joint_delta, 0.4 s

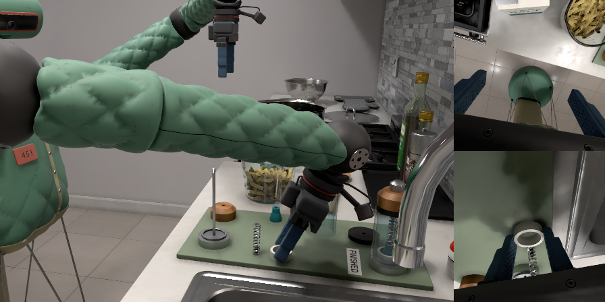R joints 116 39 -123 87 -53 95 -141, 794 -274 940, -42 0 -91, 0 -100 0, 37. L joints 130 45 -99 112 -57 98 -113, 621 160 1205, 0 0 -100, 0 -100 0, 110. Torso joints 524. Camera 804 -964 1311, -15 95 -28, 99 16 1

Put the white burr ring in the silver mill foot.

R518503510500510523505491
